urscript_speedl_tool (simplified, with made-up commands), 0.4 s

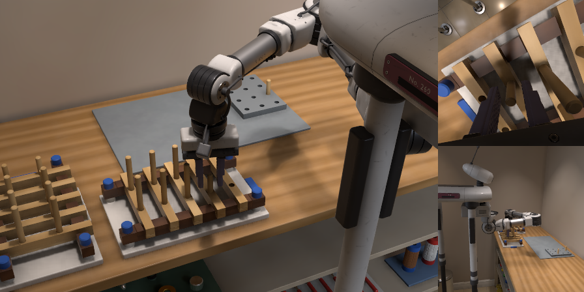R -19 766 986, 0 100 0, -99 0 -13, 29. Base. Camera 855, 0 57 82, 100 0 0

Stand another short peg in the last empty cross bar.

speedl(in_tool([-0.029, -0.012, -0.086, 0.00, 0.00, 0.00]), a=5)
rq_move(188)
set_base([0.000, 0.000, 0.000])
